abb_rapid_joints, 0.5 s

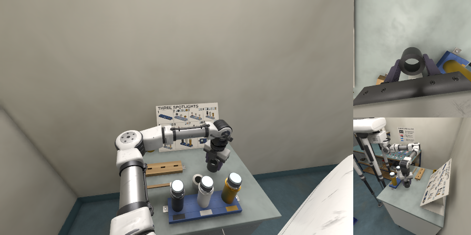R joints 3 95 88 107 -95 -90 -36, 506 -405 967, 0 0 -100, -96 -27 0, 56. Torso joints 671. Base. Camera 249 -44 1487, 75 -42 -51, -49 -87 0
MoveAbsJ [3.0,95.0,88.0,107.0,-95.3,-90.2,-35.9], vmax, fine, tool0;
g_MoveTo 56.5;
Set_torso [671.4];
Set_base [0.0,0.0,0.0];

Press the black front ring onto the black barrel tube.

MoveAbsJ [-3.7,103.0,76.4,112.0,-107.3,-97.2,-36.8], vmax, fine, tool0;
g_MoveTo 46.5;
Set_torso [669.7];
